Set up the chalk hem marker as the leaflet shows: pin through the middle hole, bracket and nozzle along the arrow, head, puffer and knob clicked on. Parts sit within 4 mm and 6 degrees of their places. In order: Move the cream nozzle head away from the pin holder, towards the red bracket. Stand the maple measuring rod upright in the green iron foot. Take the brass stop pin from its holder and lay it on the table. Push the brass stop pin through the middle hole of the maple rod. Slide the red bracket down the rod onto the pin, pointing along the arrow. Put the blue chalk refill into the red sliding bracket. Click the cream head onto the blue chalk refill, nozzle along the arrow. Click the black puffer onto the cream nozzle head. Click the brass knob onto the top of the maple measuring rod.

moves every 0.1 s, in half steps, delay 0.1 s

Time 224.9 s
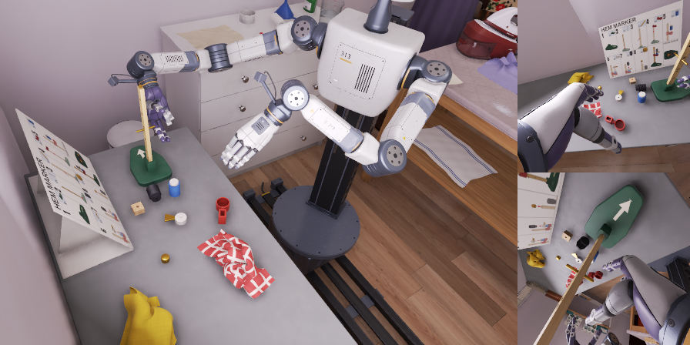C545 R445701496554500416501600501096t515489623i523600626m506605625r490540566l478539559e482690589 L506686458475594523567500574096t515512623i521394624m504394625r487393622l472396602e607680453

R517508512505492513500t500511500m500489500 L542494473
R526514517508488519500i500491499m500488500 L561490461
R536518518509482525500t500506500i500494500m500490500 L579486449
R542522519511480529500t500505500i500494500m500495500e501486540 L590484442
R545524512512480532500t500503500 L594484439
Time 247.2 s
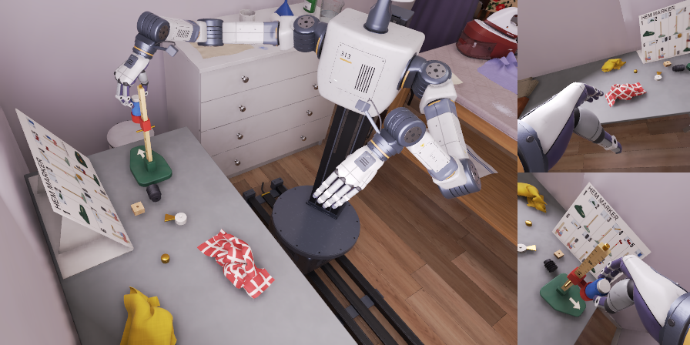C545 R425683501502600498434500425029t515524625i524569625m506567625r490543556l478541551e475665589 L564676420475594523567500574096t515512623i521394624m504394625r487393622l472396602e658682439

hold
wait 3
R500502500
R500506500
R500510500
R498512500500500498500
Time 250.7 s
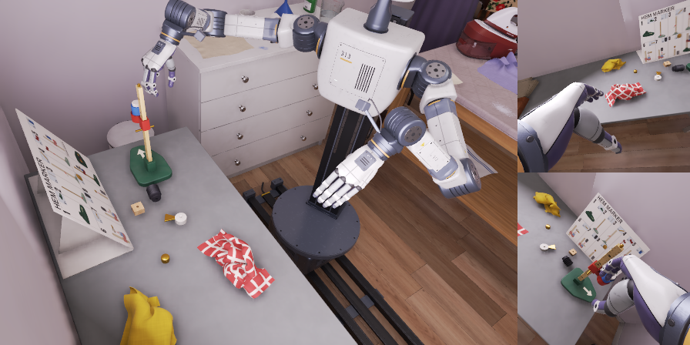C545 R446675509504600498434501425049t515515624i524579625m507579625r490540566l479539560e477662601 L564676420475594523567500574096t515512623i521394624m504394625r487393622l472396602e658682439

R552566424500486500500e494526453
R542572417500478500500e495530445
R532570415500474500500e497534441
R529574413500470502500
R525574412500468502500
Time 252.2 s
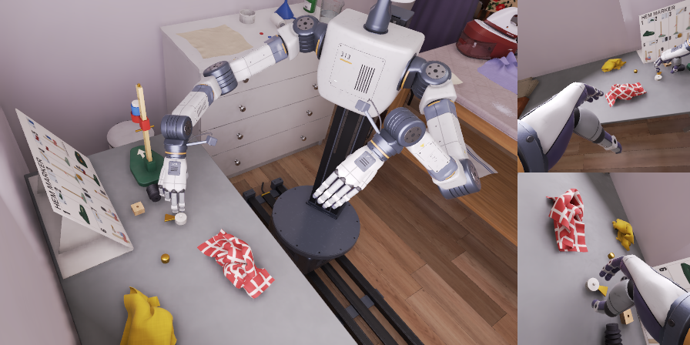C545 R464731444501600501502501400049t515515624i524579625m507579625r490540566l479539560e487685547 L564676420475594523567500574096t515512623i521394624m504394625r487393622l472396602e657682439

R500526480498492502500
R497512494
hold
hold
hold
hold
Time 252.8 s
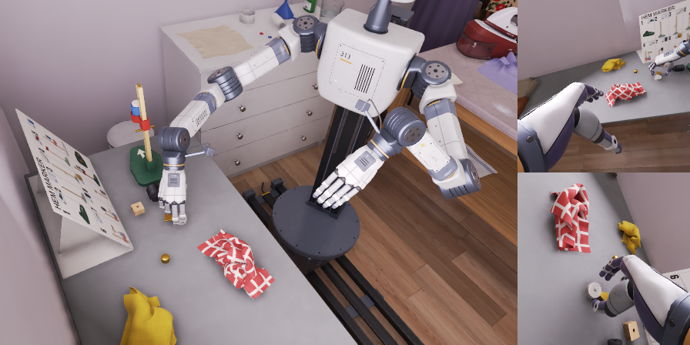C545 R464736440500600500507500400049t515515624i524579625m507579625r490540566l479539560e491686539 L564676420475594523567500574096t515512623i521394624m504394625r487393622l472396602e657682439

R500508500
R500518500500502500500
R500530500
R500536500t500505500i500495500m500495500
R500530500
R500518500t500505500m500495500
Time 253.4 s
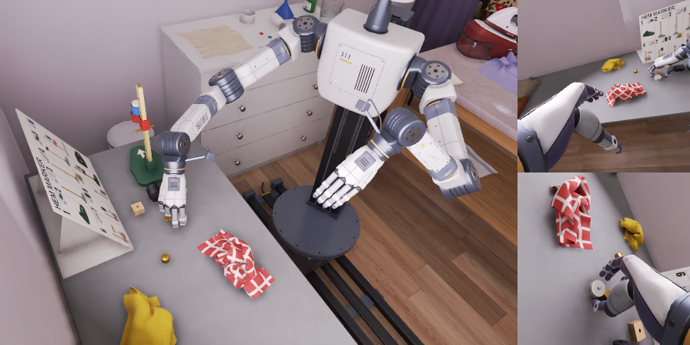C545 R464741440500600500506500400047t515516624i524578625m507578625r490540566l479539560e493688538 L564676420475594523567500574096t515512623i521394624m504394625r487393622l472396602e658682439

R500506500t500504500i500496500m500495500
R500502500t500504500i500496500m500496500
Rt500504500i500496500m500495500
Rt500504500i500496500m500495500
Rt500501500i500496500
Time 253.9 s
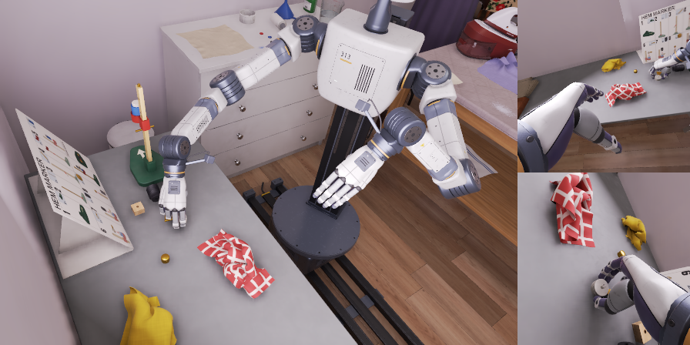C545 R464744440500600500506500400032t515522624i524571625m507569625r490540566l479539560e493688538 L564676420475594523567500574096t515512623i521394624m504394625r487393622l472396602e658682439

Rt500502500i499500500m499500500
Rt501508498i499499499m500499499r500500498l500500498
Rt501513497i499497499m500497498r500500497
Ri500495499m500495498l501500497
Ri500493499m500494498r500500497
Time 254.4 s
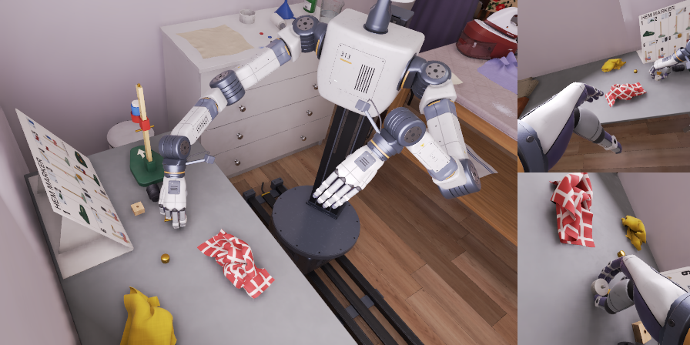C545 R464743440500600500506500400030t515525624i524571625m506569625r490540564l479539558e493688538 L564676420475594523567500574096t515512623i521394624m504394625r487393622l472396602e658682439

Rt501512497i499492498m500493498r500500497l501501497
R500498500t501520495i498489498m499489497r500500497
R500496500t502522493i498488497m499489496r500500497l500500498
R500492500t502523493m500489496r500500497l500500498
R500486502t502524493i499488497m500489496l500500498
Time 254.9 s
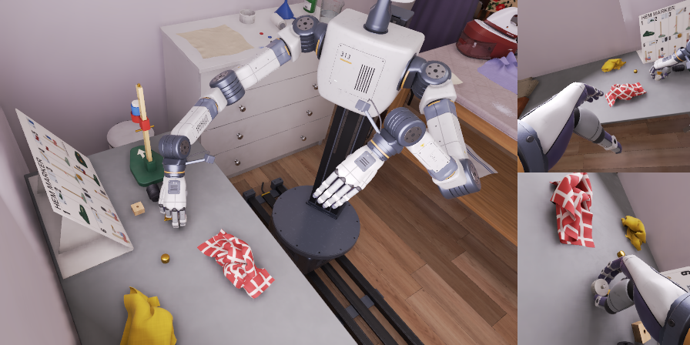C545 R464743440500600500506500400028t515525624i524569625m506567625r490540560l479540554e493688538 L564676420475594523567500574096t515512623i521394624m504394625r487393622l472396602e658682439

R499472510500504500500r500501498l500501498
R499458522500508500500e473490541
R499448544500518500500e459490570
R498440564500528498500t501523493r499501499l500501499
R496438580498534498500
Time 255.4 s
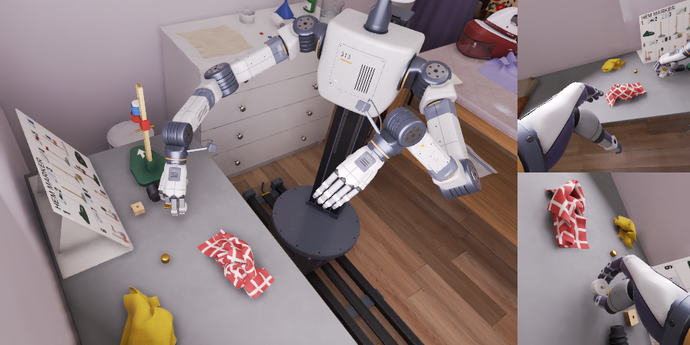C545 R464733446500600500496500400028t515525624i524569625m506567625r491541557l479541552e488687546 L564676420475594523567500574096t515512623i521394624m504394625r487393622l472396602e658682439

R496436586498538498500
R493436592500540498500r500501499
R491434592500542496500
R487434591500540496500
R485434589500540496500
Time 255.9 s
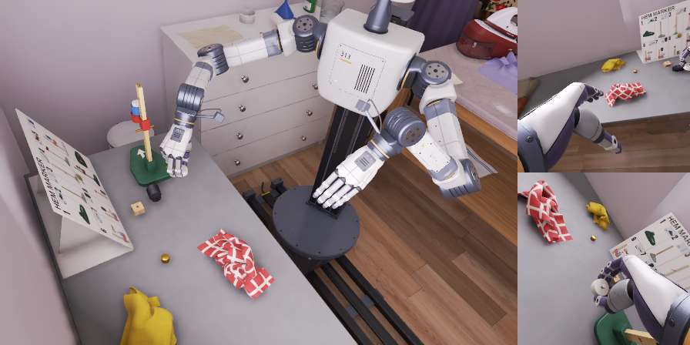C545 R462716469501600498462499407028t515525624i524569625m506567625r490542556l478542551e479683572 L564676420475594523567500574096t515512623i521394624m504394625r487393622l472396602e658682439

R481432588500540498500
R479432586500540498500
R475432586500540498500
R472432585500540496500
R466430584500534496500
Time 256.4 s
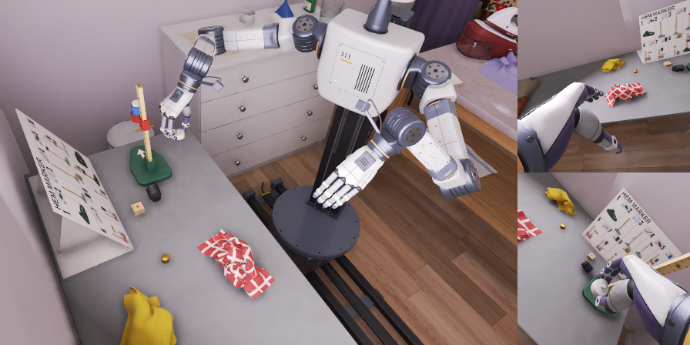C545 R457699492502600497432499427028t515525624i524569625m506567625r490542556l478542551e477674591 L564676420475594523567500574096t515512623i521394624m504394625r487393622l472396602e658682439

R458428580500528498500
R449428572500520498500
R442430565500514500500
R430438542e499472508
R419446520502502500500e494486483
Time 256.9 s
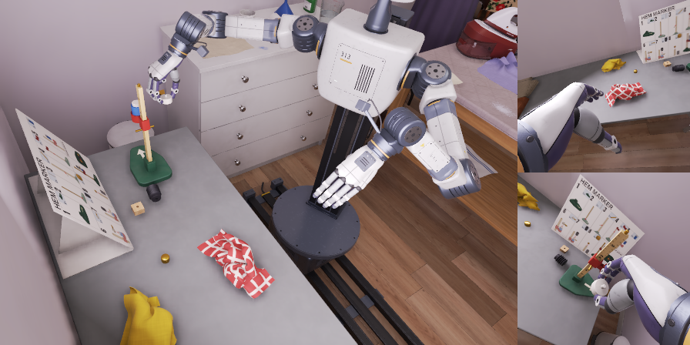C545 R445681511502600495419499442028t515525624i524569625m506567625r490542556l478542551e477664603 L564676420475594523567500574096t515512623i521394624m504394625r487393622l472396602e658682439

R419466488
R424486463
R441502453
R459514457
R479518473
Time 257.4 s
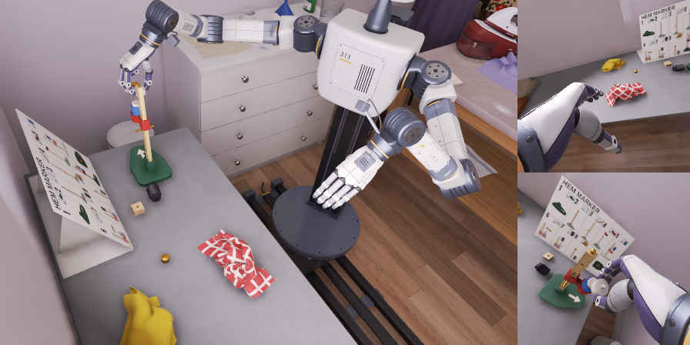C545 R426675506503600496419500442028t515525624i524569625m506567625r490542556l478542551e475664591 L564676420475594523567500574096t515512623i521394624m504394625r487393622l472396602e658682439

R493518489
R498514498
hold
R500504498
hold
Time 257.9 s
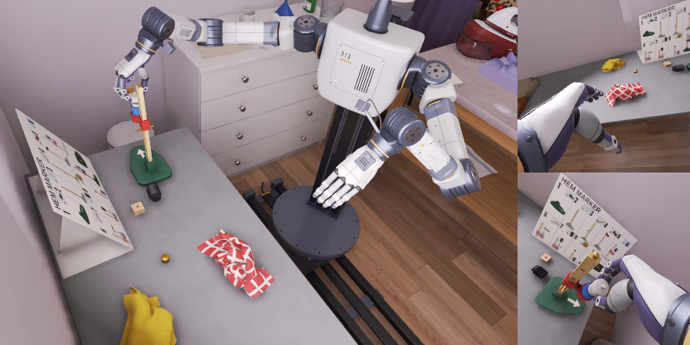C545 R424679503502600496418500442028t515525624i524569625m506567625r490542556l478542551e475665588 L564676420475594523567500574096t515512623i521394624m504394625r487393622l472396602e658682439

hold
hold
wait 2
R502500498502500500500
R502502498504500498500
R502504498506500499500
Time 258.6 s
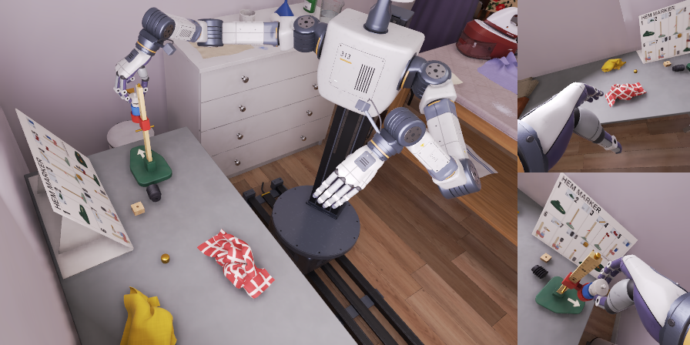C545 R425679503502600497418500442028t515525624i524569625m506567625r490542556l478542551e475665587 L564676420475594523567500574096t515512623i521394624m504394625r487393622l472396602e658682439

R502508498
R500512498
R500512500
R500508500
hold
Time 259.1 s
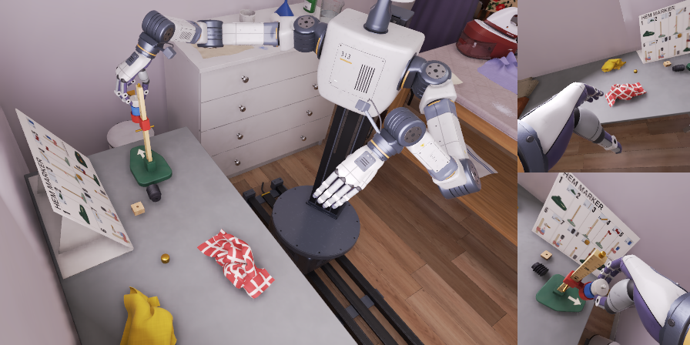C545 R425681503503600499418502442028t515525624i524569625m506567625r490542556l478542551e475666586 L564676420475594523567500574096t515512623i521394624m504394625r487393622l472396602e658682439

hold
R500504500500498500500
hold
hold
hold
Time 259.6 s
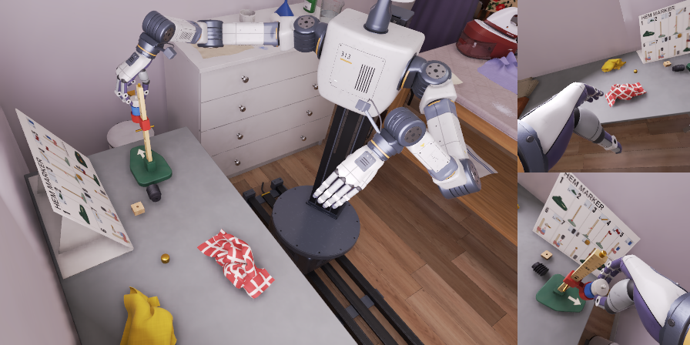C545 R425681503502600499419501442028t514525624i524569625m506567625r490542556l478542551e475666587 L564676420475594523567500574096t515512623i521394624m504394625r487393622l472396602e658682439

R500508498t502530489i497484495m500486494r500501500
R500514498t503532488i497483495m500485494
R500520498
R500526498
R500530498
R498530496
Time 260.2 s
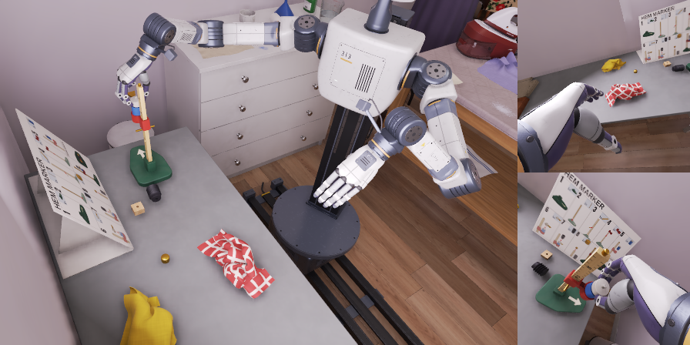C545 R425683503502600499419501442027t514526624i523568625m506567624r490543556l478542551e475666587 L565676421475594523567500574096t515512623i521394624m504394625r487393622l472396602e658682439

R498528496
hold
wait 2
R498520498t504529490i499485496m499487496
R498514498t504524492i499489497m499489496
R498506498t503521494i499491498m500491497
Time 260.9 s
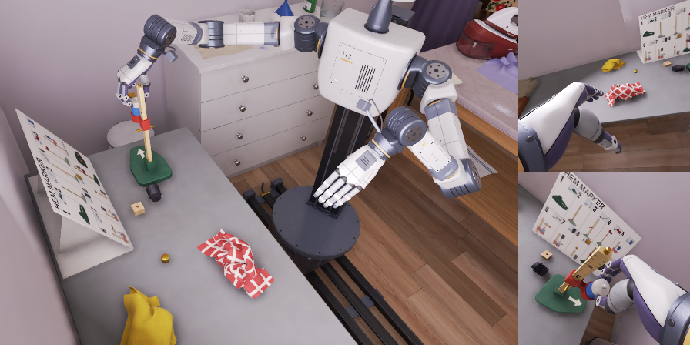C545 R425684503501600498419500442027t513525624i523568625m506567624r490543556l478542551e475667588 L565676421475594523567500574096t515512623i521394624m504394625r487393622l472396602e658682439

R498500498t503518495i499492498m500492497
R500496500t502516496i499493498m500493498
R500492500t502515497i499493499
Rt501514497i499493499m500494499
Rt501513497i499494499
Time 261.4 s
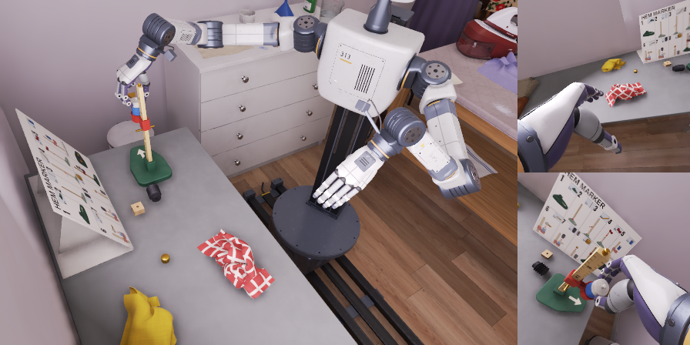C545 R425683503503600499419502442028t514525624i524569625m506567625r490543556l478542551e475666587 L564676420475594523567500574096t515512623i521394624m504394625r487393622l472396602e658682439

hold
Rt500512497
hold
Rm500494498
hold
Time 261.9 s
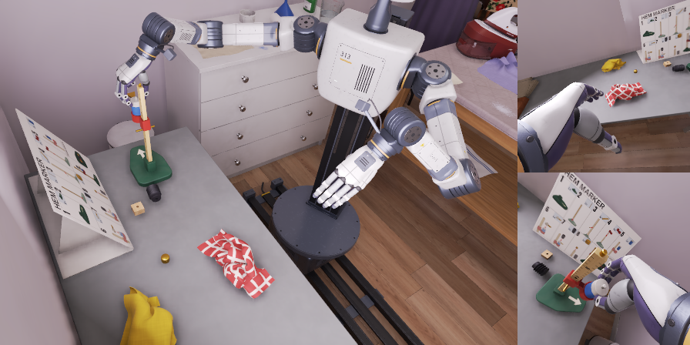C545 R425682503503600499419502442029t514525624i524569626m506568625r490543556l478542551e475666587 L564676420475594523567500574096t515512623i521394624m504394625r487393622l472396602e658682439

Rt501511498
hold
hold
R500502500
hold
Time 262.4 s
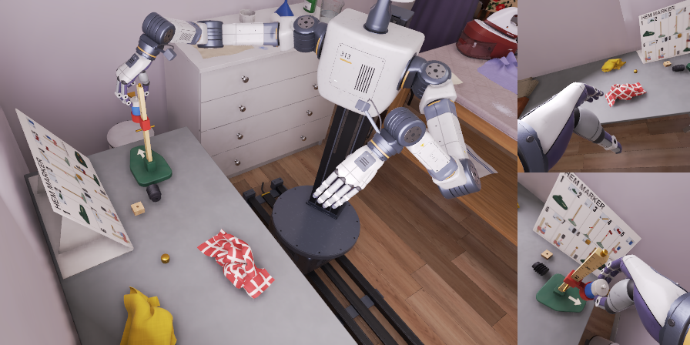C545 R425682503503600499419502442029t514524624i524569625m506568625r490543556l478542551e475666587 L564676420475594523567500574096t515512623i521394624m504394625r487393622l472396602e658682439

R500502500t500509498i499496499m500496498
R500502500500502500500t500503500i500499500m500499500
Rt500499500i500501500m500501500
Rt500497500i500503500m500503500
Rt500495500i500505500m500505500
